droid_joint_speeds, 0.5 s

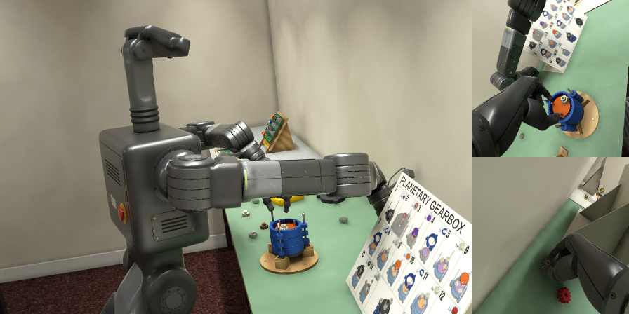R joints 85 15 -106 59 -116 101 -25, 585 -224 23, 19 -10 -98, -23 -97 5, 4, tips 15 34 125, 15 61 126, 6 43 75, -10 40 66, -21 39 59. L joints 83 37 -81 134 62 -65 35, 327 0 156, 6 -3 -100, -44 90 -5, 19, tips 15 -23 124, 15 -71 126, 6 -45 70, -10 -40 63, -22 -39 57. Torso joints 292. Base. Camera -279 -1111 628, 40 88 -24, 89 -44 -12

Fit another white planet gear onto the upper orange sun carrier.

[0.01, 0.01, 0.00, 0.01, 0.01, 0.01, 0.00, 1.00, 0.000, 0.021, -0.004, 0.002, -0.010, -0.004, 0.000, 0.001, -0.011, 0.000, 0.000, -0.011, 0.001, 0.000, -0.007, -0.10, 0.86, 0.01, -0.13, 0.77, 0.42, -1.28, 0.79, 0.000, 0.000, 0.000, 0.000, 0.000, 0.000, 0.000, 0.000, 0.003, 0.000, -0.002, 0.004, 0.002, 0.001, 0.002, 0.001, 0.000, 0.000, 0.000]
